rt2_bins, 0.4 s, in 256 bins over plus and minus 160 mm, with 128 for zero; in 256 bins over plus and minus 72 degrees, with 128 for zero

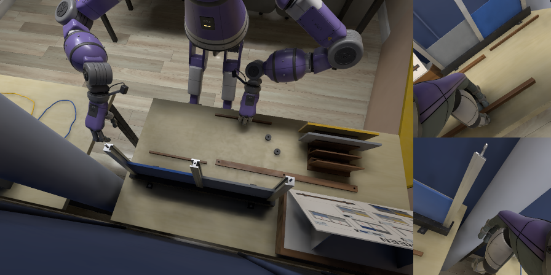R 483 -271 912, 0 1 -100, 98 -19 0, 42, tips 15 18 124, 23 75 126, 6 75 125, -10 40 66. L 246 194 766, 0 0 -100, -100 -2 0, 12, tips 14 -31 126, 24 -58 126, 6 -59 125, -10 -40 66. Base. Camera 762 183 1657, -40 -13 -91, -22 97 -4

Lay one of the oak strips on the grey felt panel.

0 128 128 128 128 128 128 144 128 128 128 128 128 128 128 128 128 128 128 128 129 128 138 128 128 128 255 130 106 119 126 139 124 127 139 123 128 128 126 128 128 128
